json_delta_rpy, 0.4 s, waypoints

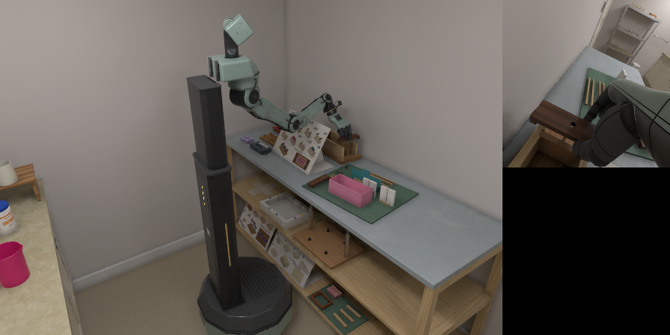R 777 113 160, 22 -2 -98, 3 -100 3, 20, tips 20 29 148, 20 83 150, 8 54 76, -14 52 68. Base. Camera -575 -1562 1080, 35 81 -47, 91 -42 -5

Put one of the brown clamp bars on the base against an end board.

{"arm": {"position": {"x": 0.1, "y": -1.2, "z": -17.1}, "rotation": {"roll": 0.0, "pitch": -0.1, "yaw": -0.2}, "grip": 0.03, "thumb": {"thumb_x": 1.0, "thumb_y": 15.6, "thumb_z": -4.1}, "index": {"index_x": 2.3, "index_y": -15.7, "index_z": -3.8}, "middle": {"middle_x": 0.0, "middle_y": 0.0, "middle_z": -0.1}, "ring": {"ring_x": 0.0, "ring_y": 0.1, "ring_z": 0.0}}, "base": {"forward": 0.0, "left": 0.0, "turn_left": -0.1}}
